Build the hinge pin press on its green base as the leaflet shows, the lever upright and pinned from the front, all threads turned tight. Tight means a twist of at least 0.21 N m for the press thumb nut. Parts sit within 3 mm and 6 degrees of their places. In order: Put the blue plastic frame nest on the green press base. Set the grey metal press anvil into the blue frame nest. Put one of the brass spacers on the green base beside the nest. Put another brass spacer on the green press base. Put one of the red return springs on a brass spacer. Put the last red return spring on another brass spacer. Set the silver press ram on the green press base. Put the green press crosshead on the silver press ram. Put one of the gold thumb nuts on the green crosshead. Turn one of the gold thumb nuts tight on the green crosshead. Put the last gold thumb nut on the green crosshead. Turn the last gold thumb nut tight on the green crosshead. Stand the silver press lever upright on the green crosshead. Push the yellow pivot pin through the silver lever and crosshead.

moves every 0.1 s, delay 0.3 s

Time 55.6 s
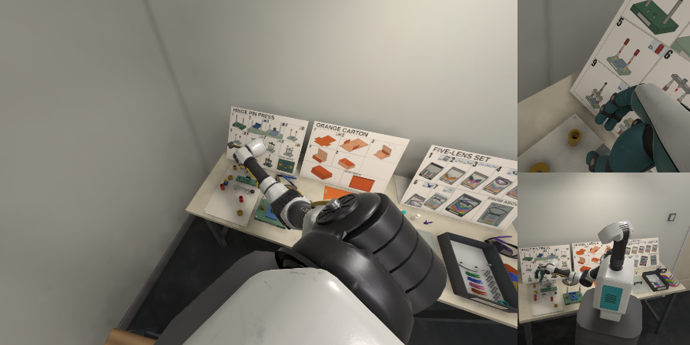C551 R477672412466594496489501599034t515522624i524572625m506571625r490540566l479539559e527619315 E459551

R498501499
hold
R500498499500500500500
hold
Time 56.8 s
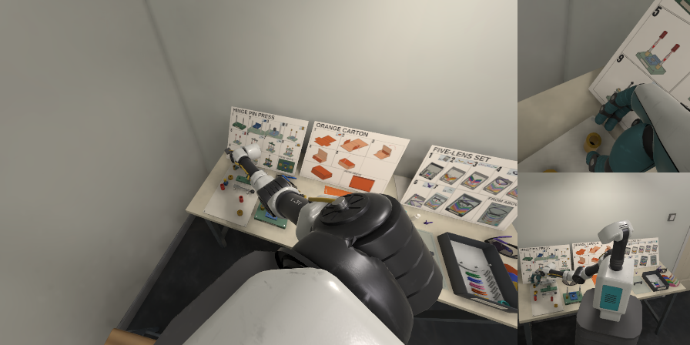C551 R470681414467594493480500598034t515522624i524572625m506571625r490540566l479539559e517612321 E459551

hold
hold
Rt500504500i500495500m500495500
hold
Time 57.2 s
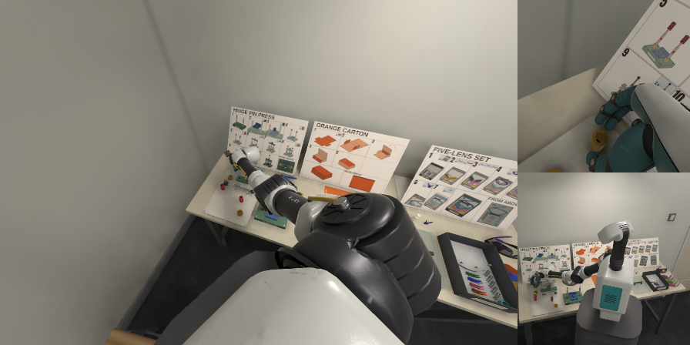C551 R469684414466594493481500598034t515522624i524572625m506571625r490540566l479539559e515610322 E459551

Rt500504500i500495500m500495500
Rt500503500i500495500m500495500
Rt500503500i500495500m500495500
Rt500503500i500495500m500495500
Rt500504500i500495500m500495500
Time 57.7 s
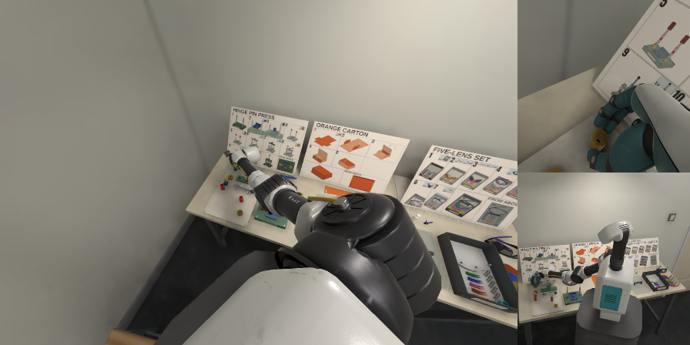C551 R469684414466594493481500598026t515526624i524567625m506567625r490540566l479539559e514610322 E459551

Rt500504500i500495500m500495500
Rt500499500i500494500m501500500
Rt500501499i500499499m500499499
Rt500508498i499498498m500496498l500500499
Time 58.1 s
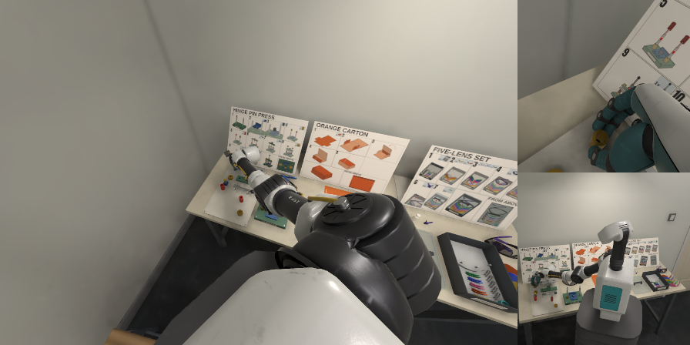C551 R469684414466594493481500598016t515529624i524560626m506561626r490540566l479539559e514610322 E459551

Rt501514497i499496498m499494498r500500497l500500497
Rt501512497i499496499
Rt501510498r500500497l501500497
Ri499495498r500500497
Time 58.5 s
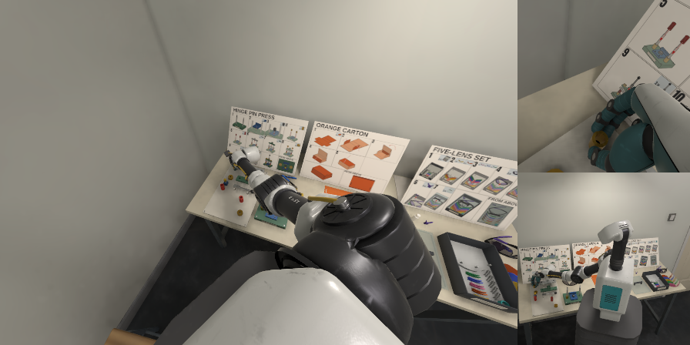C551 R469684414466594493481500598015t515529624i524558625m506560625r490540566l479539559e514610322 E459551

Rm500494497r500500497l501501498
Rt501511497r500500497l500500498
hold
R500493499i499496499r500501497l500500498
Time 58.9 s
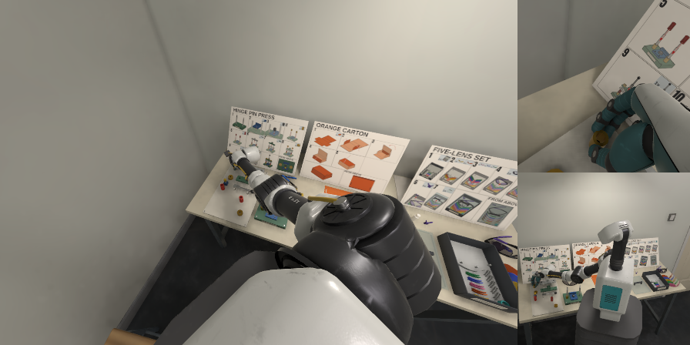C551 R469684414466594493481500598013t515531624i524558625m506559626r490540562l479540556e514610322 E459551

R500485498
R504477494500502500500
R511474487500506500500t500511497r499501499l500501499
R515473481500509500500t500512496i499494498m500494497
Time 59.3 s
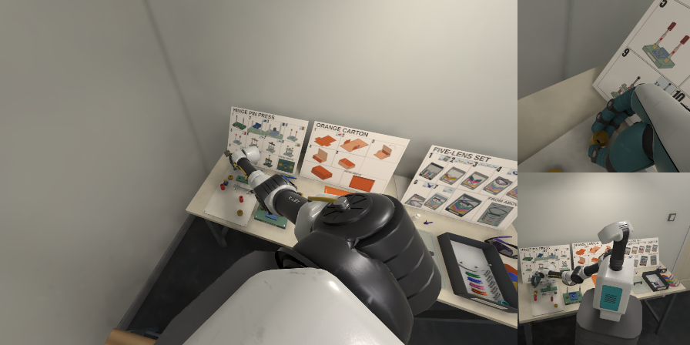C551 R469684414466594493481500598013t515530624i524558625m506559625r491540559l479540553e515611321 E459551

R521474473500511500500t500514496m500493497r499501499l500501499
R527475466500514500500i499493498r500501499l500501499
R532479460500516500500m500492497r500502499
R534482458500516500500i499494498
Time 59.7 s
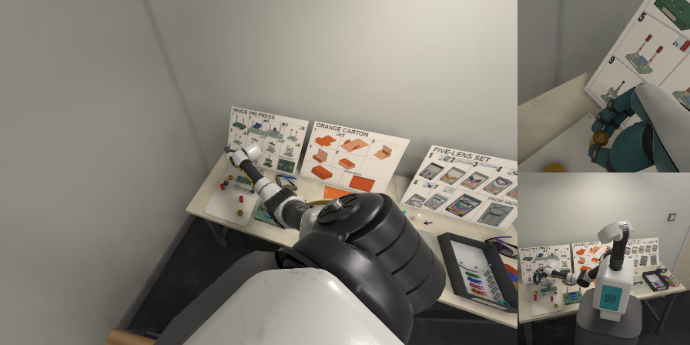C551 R473674410466594496488500599013t515531624i524558625m506559625r490541557l479541552e524619313 E459551

R535485457500516500500t501514496
R535486458500516500500
R534487457499516500500
R534487458499515500500
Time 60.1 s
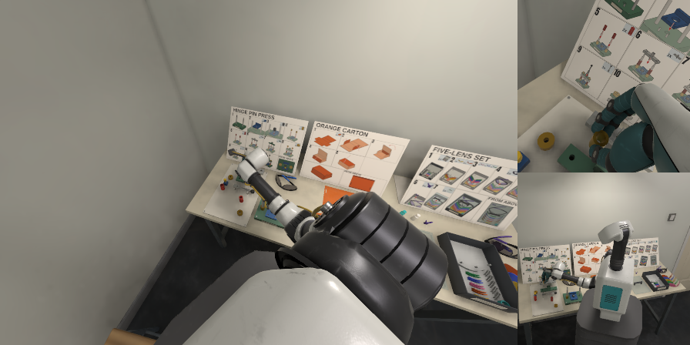C551 R486665395466594504510499599013t515531624i524557625m507560625r490543556l478542551e540628298 E459551

R534487459499515500500
R533487460499516500500
R532486460500515499500
R530486462500514499500
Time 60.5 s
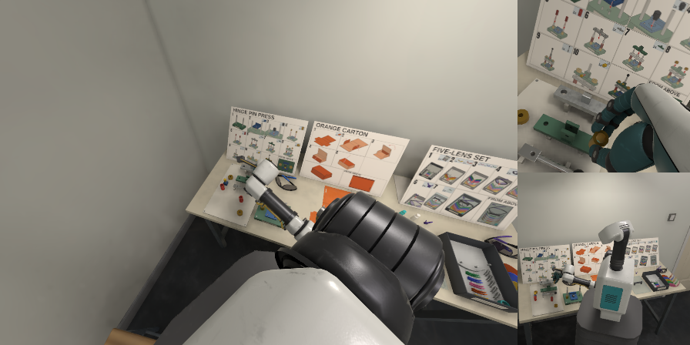C551 R501660378467594512533499595013t515531624i524557625m507560625r490543556l478542551e555629284 E459551

R529486464499514500500
R528486465499514500500
R528486466499514499500
R527486466499514499500
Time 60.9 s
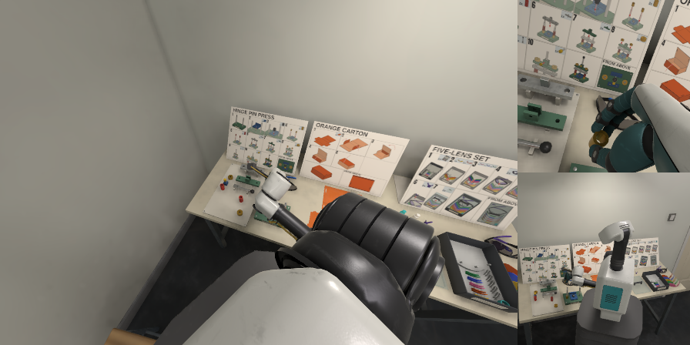C551 R515654362471594519552499585013t515531624i524557625m507560625r490543556l478542551e567627272 E459551

R523491471500512500500
R517499477500509500500t502514496
R510505486499505499500
R502507495499502499500
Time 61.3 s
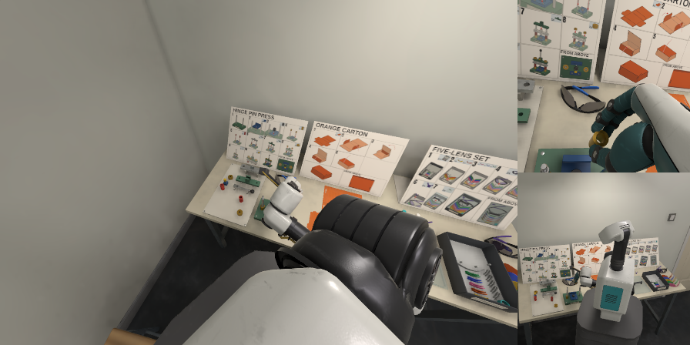C551 R527648348475594524569500573013t515531624i524557625m507560625r490543556l478542551e576622261 E459551

R499506500
hold
hold
hold
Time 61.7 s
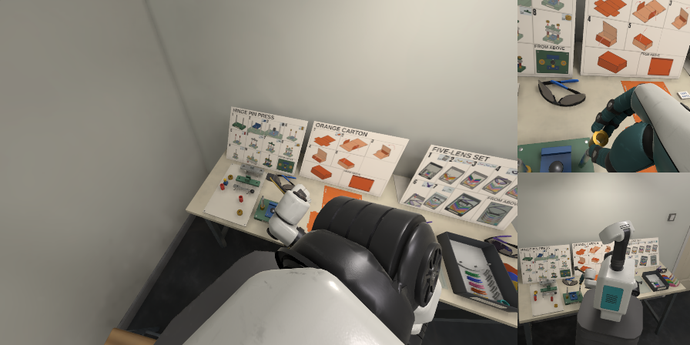C551 R533649342477594526575500567013t515531624i524557625m507559625r490543556l478542551e578620255 E459551

hold
hold
R497499501
R496499501
hold
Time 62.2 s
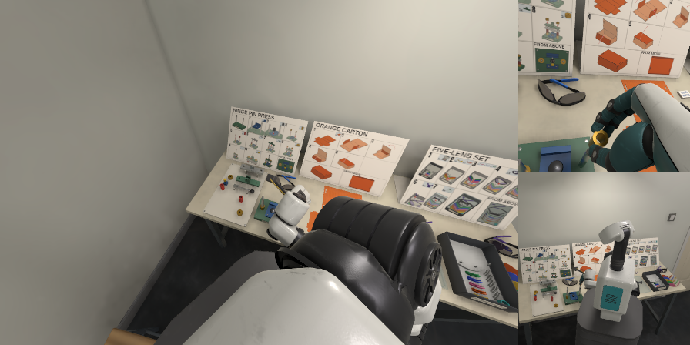C551 R533650342477594526575500566013t515531624i524557625m507559625r490543556l478542551e578620254 E459551

hold
hold
R498499500
R497499500499500499500
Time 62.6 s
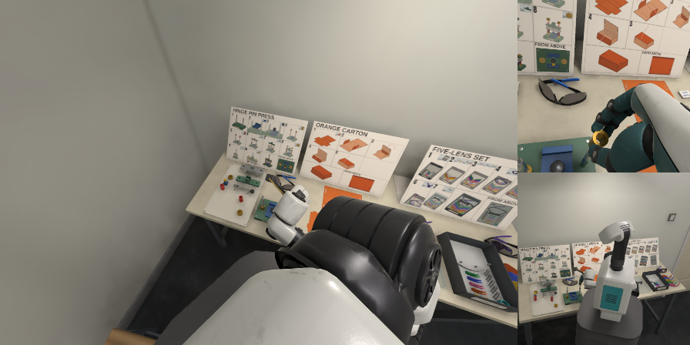C551 R532650342477594526575500566013t515531624i524557625m507559625r490543556l478542551e577620254 E459551

R496500500499501498500
R496502499499501498500
R497503499
R499504500
R499504500
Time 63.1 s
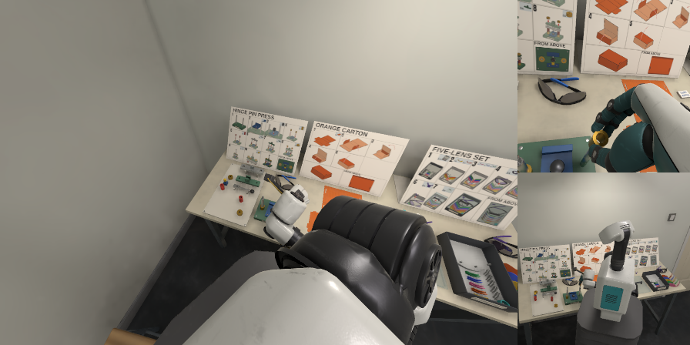C551 R532651342479594525575499566013t515531624i524557625m507559625r490543556l478542551e575622254 E459551

R499504500
R498504500
R498504500
R498504500
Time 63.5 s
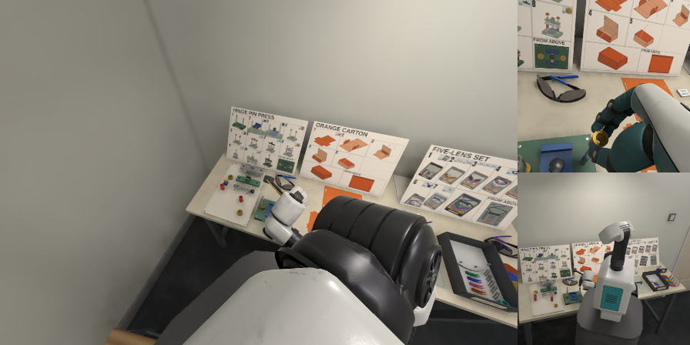C551 R532653342479595525575499566013t515531624i524557625m507559625r490543556l478542551e573622253 E459551

R498504500
R499504500
R499504500
R499504500
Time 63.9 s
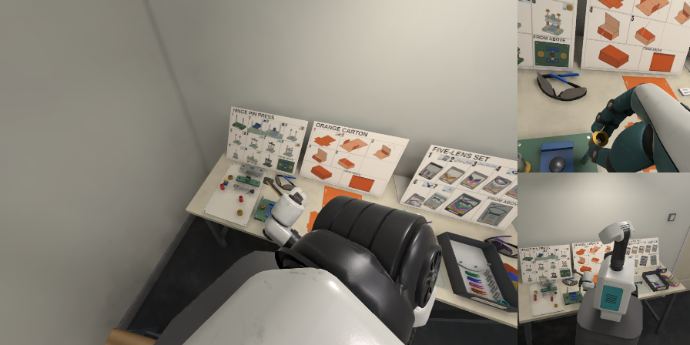C551 R532655342479595525575499566013t515531624i524557625m507559625r490543556l478542551e573622252 E459551

R498505500
R498504500
R498504500
R499504500
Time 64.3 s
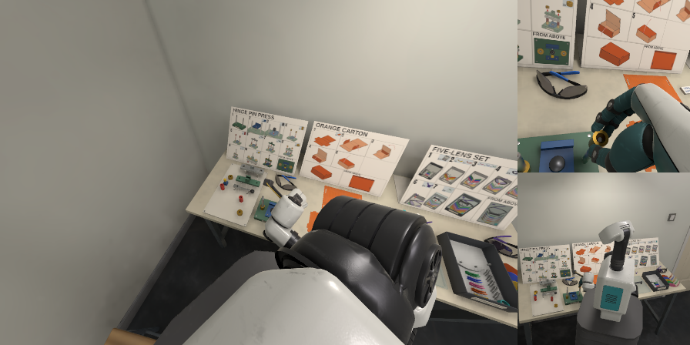C551 R532657342479595525575499566013t515531624i524557625m507559625r490543556l478542551e573622252 E459551

R499503499
R499499500
hold
hold
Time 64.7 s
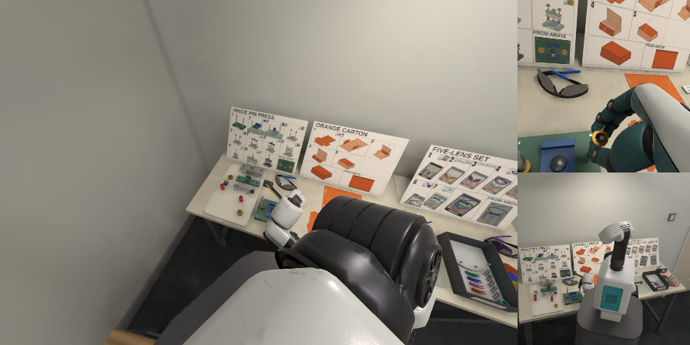C551 R532659343479594525575499566012t516531624i524557625m507559625r490543556l478542551e572623251 E459551

hold
hold
hold
hold
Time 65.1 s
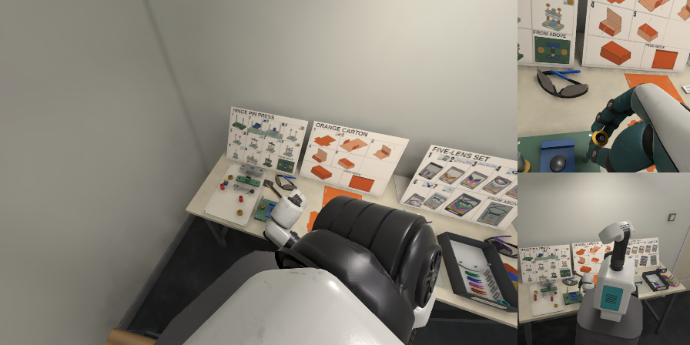C551 R532658342479595525575499566013t516531624i524557625m507559625r490543556l478542551e573622251 E459551

R499501498499499499500
R499502497
hold
R498500500
hold
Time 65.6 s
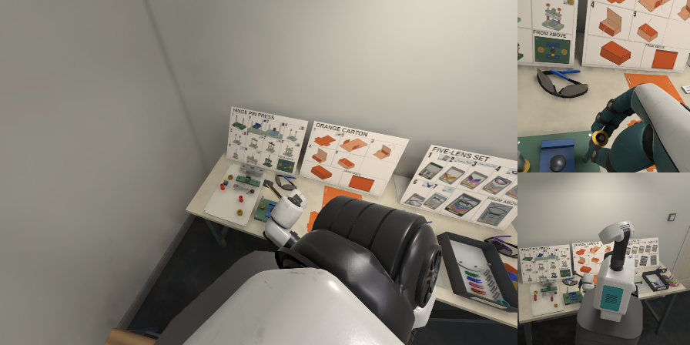C551 R532658342479595524575499566013t516531624i524557625m507559625r490543556l478542551e572622251 E459551

R498499501
hold
R499499501
R500498500
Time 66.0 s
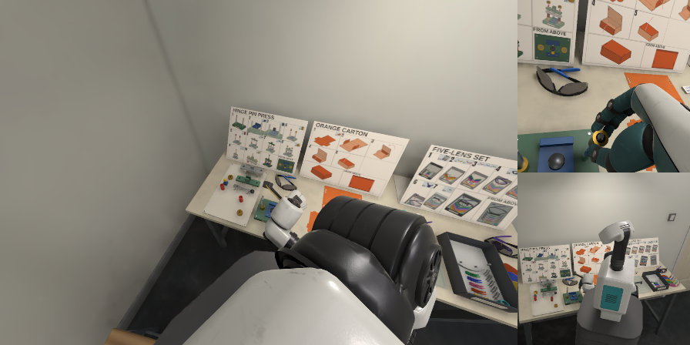C551 R532659342480595524575499567013t516531624i524557625m507559625r490543556l478542551e572622251 E459551

hold
R499498499
R498499498
hold
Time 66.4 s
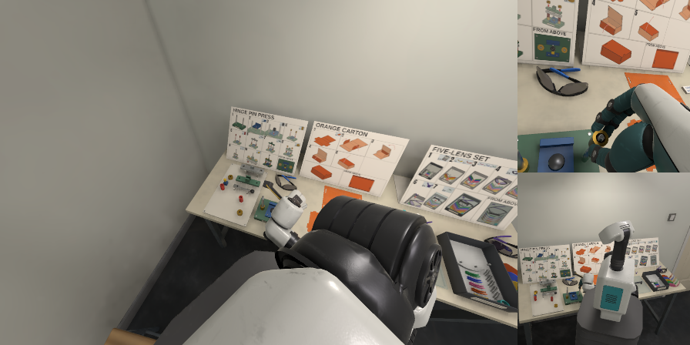C551 R532659342480595524575499566013t516531624i524557625m507559625r490543556l478542551e573622251 E459551

R498499499
R498499500
Rt502514496i499495498m499491496
hold
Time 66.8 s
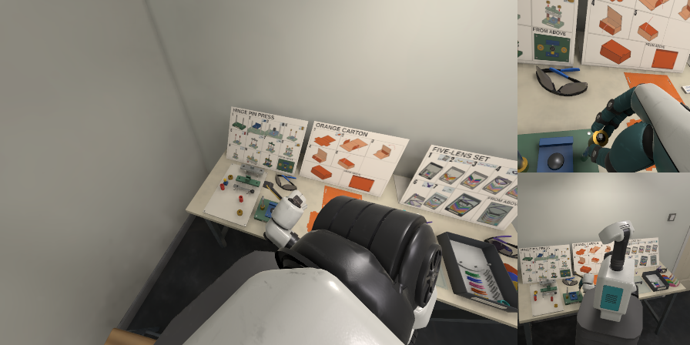C551 R532659342480595524575499566013t516531624i524557625m507559625r490543556l478542551e573622251 E459551

hold
R498499501
hold
R498499501
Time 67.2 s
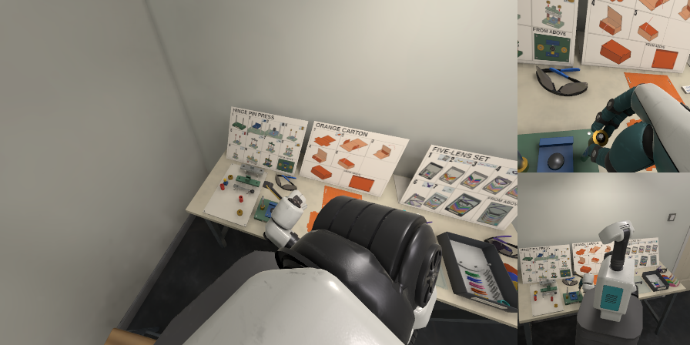C551 R532659342480595524575499567013t516531624i524558625m507559625r490543556l478542551e572622251 E459551

hold
hold
R498506500
R498514500500501501500t500514496
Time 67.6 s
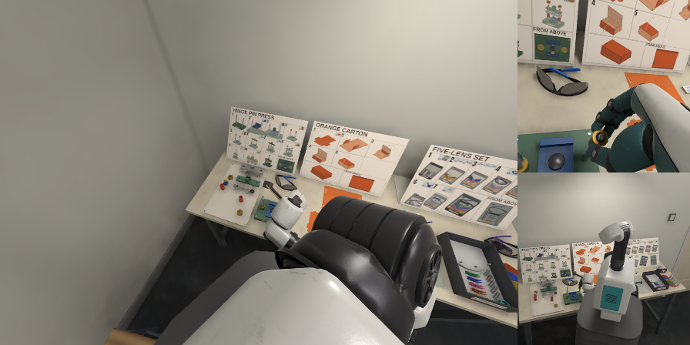C551 R532659342480595524575499566012t517531624i524558625m506559625r490543556l478542551e572622251 E459551

R498521500
R498524500
R498526500
R498526500501500500500
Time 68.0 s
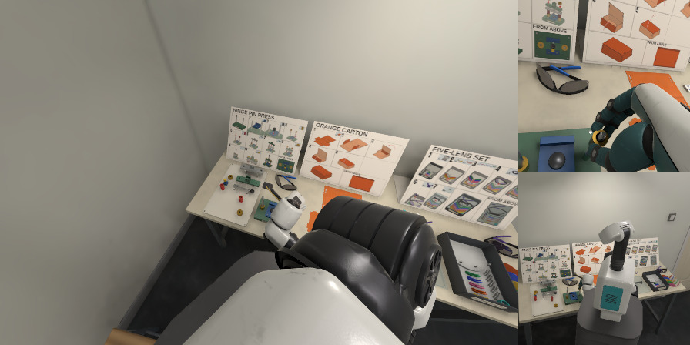C551 R532663342479595524575500566012t516531624i524558625m506559625r490543556l478542551e572623251 E459551

R498523500
R498519500
R498514500
R498509500
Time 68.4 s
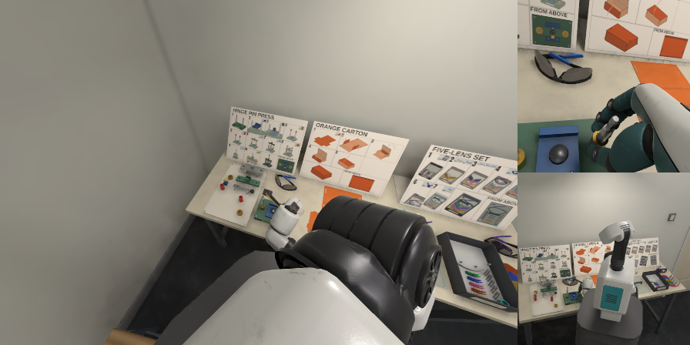C551 R532674342479595524575500566012t516531624i524558625m506559625r490543556l478542551e570623249 E459551

hold
hold
hold
Rt500507498i499497499m500495498
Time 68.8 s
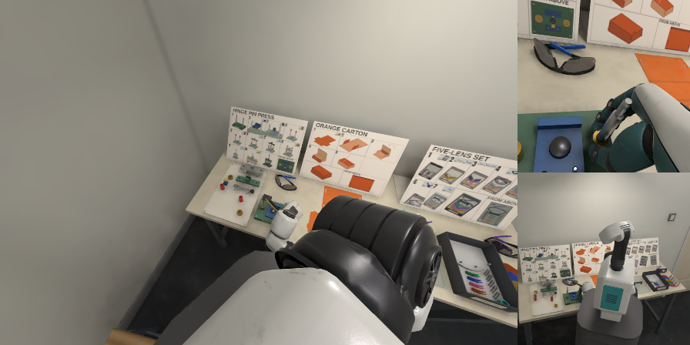C551 R532680342479595525575499566012t516531624i524558625m506559625r490543556l478542551e568624248 E459551

Rt501500500i500499500m500499500
Rt500498500i500502500m500502500
Rt500496500i500504500m500504500
Rt500492500i500511500m500509500r500499502l500499501
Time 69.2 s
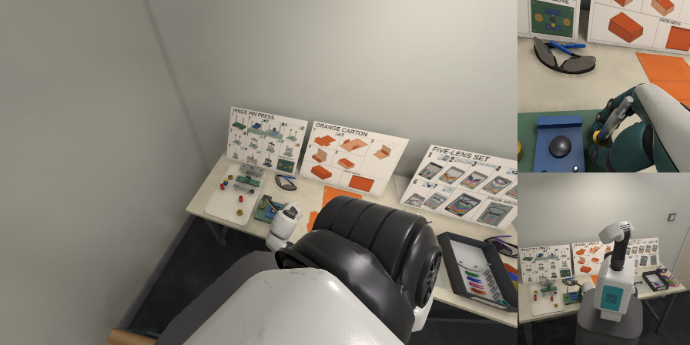C551 R532680342479595525575499566013t515531624i524558625m507560625r490543556l478542551e568624248 E459551

Rt500495500i500509500m500509499r500496504l501497503
R499499500t500498500m500505499r500499505l500499504
Rm500501500r500499503l500499503
R500494499r500501504l500501504
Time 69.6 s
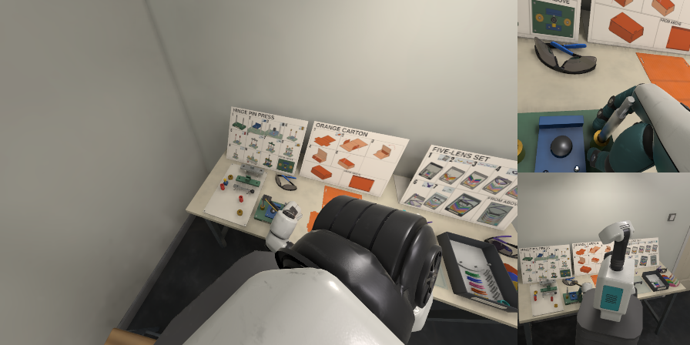C551 R531680342479595525575500566027t515525624i524566625m507567626r490542557l478541552e568624248 E459551

R502486497
R503475495r500501503
R502464495r500500502l500500501
R500454497500499500500
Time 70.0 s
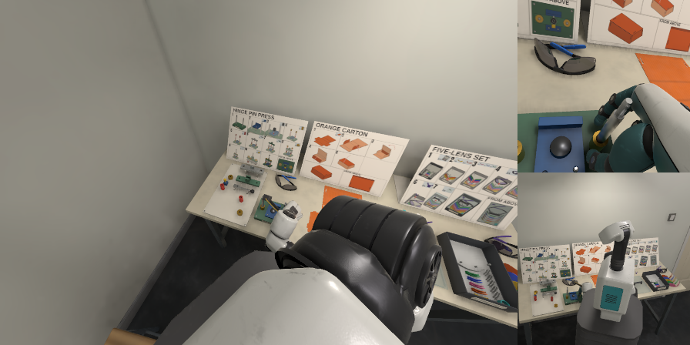C551 R532679342479595525575499566030t515524624i524569625m507570625r490541562l478540557e568624248 E459551

R497448501500497500500r500499501
R491453505500493499500i499501500r500499501l501499501
R484465508499487499500
R479478510499483500500
